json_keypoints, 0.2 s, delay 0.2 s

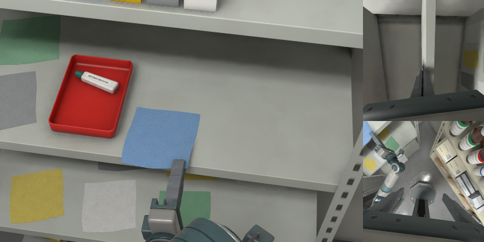R 441 43 271, 0 0 -100, 0 -100 0, 128. L 694 410 7, 70 71 -6, 6 -14 -99, 2. Camera 305 -107 997, 37 49 -79, 80 -59 1
{"right": {"points": [441.3, 43.7, 391.0, 441.1, 117.5, 270.9, 440.9, -30.5, 271.2]}, "left": {"points": [609.3, 324.9, 14.6, 694.3, 408.5, -3.3, 693.0, 411.6, 18.2]}}

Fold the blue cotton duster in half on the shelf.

{"right": {"points": [440.9, 43.5, 391.1, 440.9, 117.5, 271.1, 440.7, -30.5, 271.2]}, "left": {"points": [600.0, 330.5, 32.3, 689.6, 410.7, 25.0, 678.9, 421.3, 38.2]}}
